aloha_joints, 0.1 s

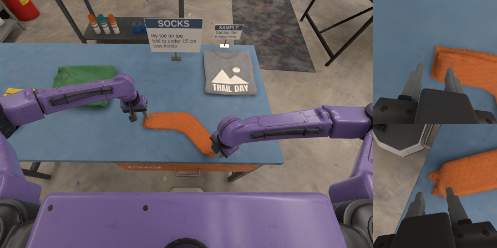R joints 83 49 64 132 -95 -81 -14, 324 -132 888, 4 3 -100, 81 59 5, 42. L joints 83 50 72 101 -75 -78 78, 484 206 890, 0 -5 -100, 5 -100 5, 42. Torso joints 842. Base. Head 0 63. Camera 114 0 1538, 45 0 -89, 0 -100 0
[1.457, 0.868, 1.260, 1.762, -1.311, -1.361, 1.363, 0.45, 1.450, 0.862, 1.120, 2.299, -1.650, -1.419, -0.248, 0.44, 0.842, 0.000, 0.000, 0.000, 0.000, 1.100]

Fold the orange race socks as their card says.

[1.459, 0.867, 1.260, 1.762, -1.307, -1.364, 1.364, 0.45, 1.454, 0.858, 1.122, 2.297, -1.642, -1.420, -0.248, 0.44, 0.842, 0.000, 0.000, 0.000, 0.000, 1.099]
